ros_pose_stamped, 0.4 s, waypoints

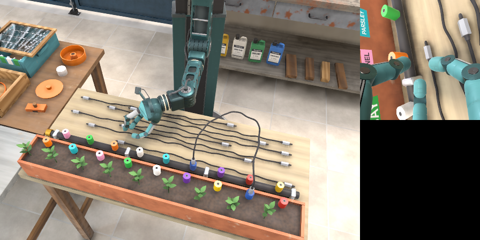R 417 -263 73, 24 -69 -68, -22 64 -73, 29, tips 0 -23 153, 20 11 152, -20 12 153. Base. Camera 1106 -78 982, -63 0 -78, 0 100 0
pose: {position: {x: 0.4174, y: -0.2627, z: 0.0731}, orientation: {x: -0.150, y: 0.904, z: -0.394, w: 0.066}}
gripper: {position: 0.0292}
thumb: {thumb_x: 0.0000, thumb_y: -0.0230, thumb_z: 0.1529}
index: {index_x: 0.0195, index_y: 0.0113, index_z: 0.1522}
middle: {middle_x: -0.0200, middle_y: 0.0116, middle_z: 0.1529}
base: {forward: 0.0000, left: 0.0000, turn_left: 0.000}

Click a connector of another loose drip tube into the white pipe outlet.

pose: {position: {x: 0.4169, y: -0.2486, z: 0.0652}, orientation: {x: -0.121, y: 0.899, z: -0.416, w: 0.056}}
gripper: {position: 0.0306}
thumb: {thumb_x: 0.0000, thumb_y: -0.0231, thumb_z: 0.1529}
index: {index_x: 0.0195, index_y: 0.0119, index_z: 0.1523}
middle: {middle_x: -0.0201, middle_y: 0.0115, middle_z: 0.1525}
